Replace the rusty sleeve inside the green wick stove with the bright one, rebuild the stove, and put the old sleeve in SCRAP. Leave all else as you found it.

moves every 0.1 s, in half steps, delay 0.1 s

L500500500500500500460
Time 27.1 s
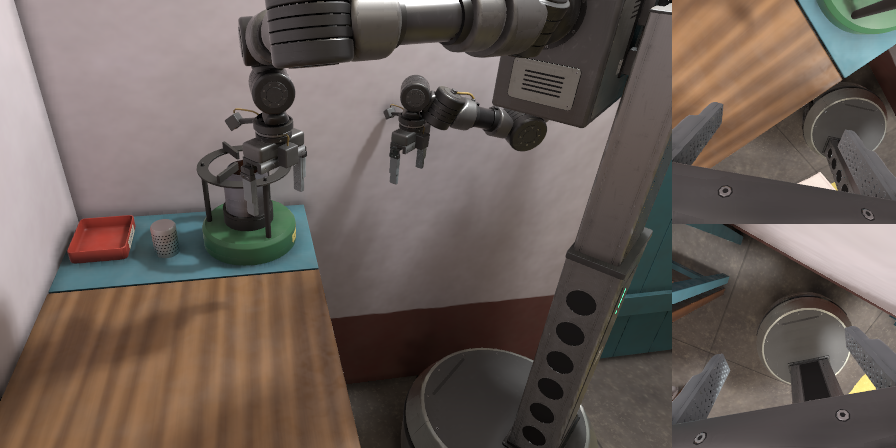C532 R548659559500600500565500576110e621629570 L473627467500600500565500576110e492535415

R509506489 L503498508500504500460
R523516475 L509496521500512500460
R542528457 L515492540500522500460
R554534444 L521490555500530500460
R551534446 L524490564500534500473
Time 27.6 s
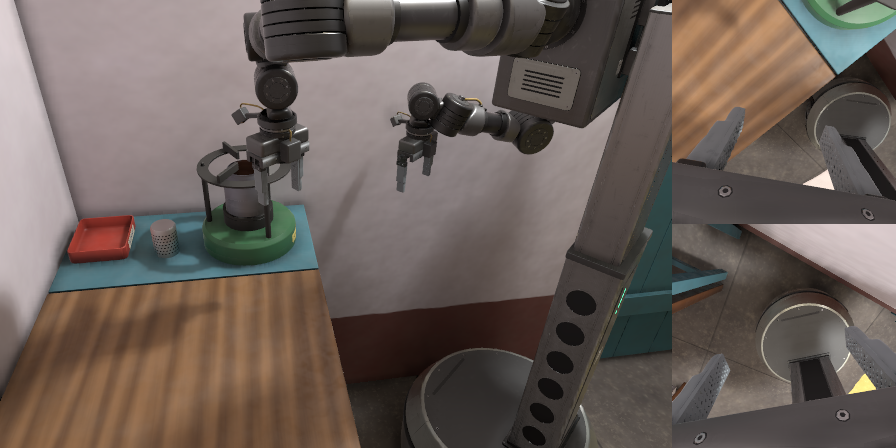C532 R553662554500600500565500576110e625630569 L475626471500600500571500571072e490534418

R538526456 L526490566500536500500
R521516475 L524490568500536500500
L524490568500538500500e477478570
R502502498 L524490566500538500500
L524490566500536500500
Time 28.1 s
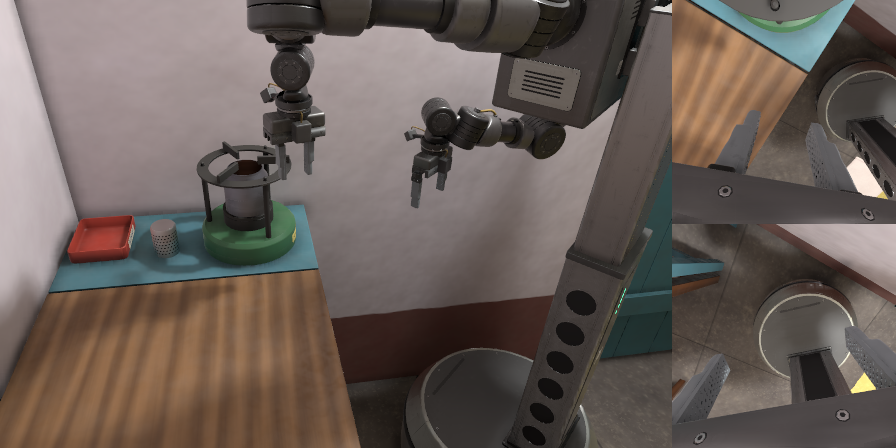C532 R561668545500600500565500576110e632633568 L481624490500600500591500542045e483530433

L526488568500536500500
L526490566500538500500
L526490566500538498500
L524490566500536498500
L524490568500536500500e495484574
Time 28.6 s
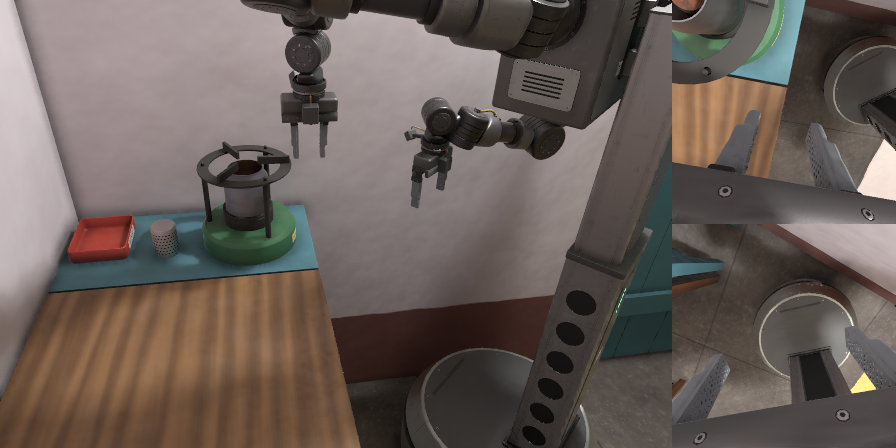C532 R561668545500600500565500576110e632633568 L488621507500600499600500510045e479526451

L524490568502536500500e499482572
L524490564502536500500
L523490559500534500500
L520492551500528500500
L514494536500520500500
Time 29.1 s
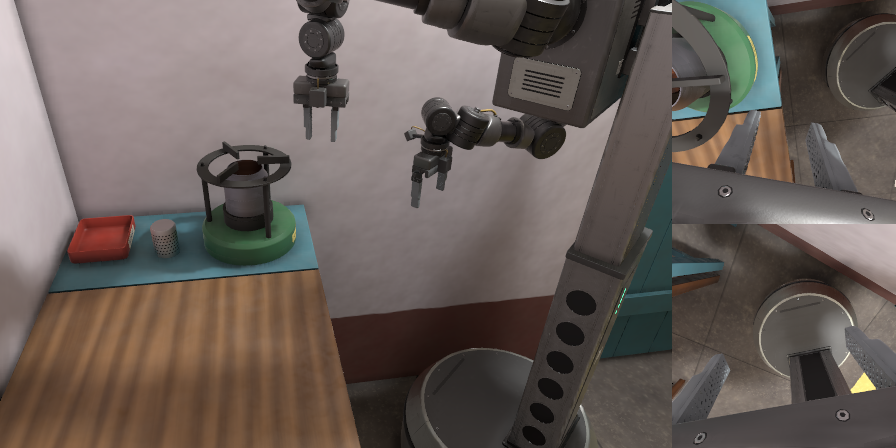C532 R561668545500600500565500576110e632633567 L493618523500600500598500478045e479522469

L507496521500512500500
L503498506
hold
hold
L500500500
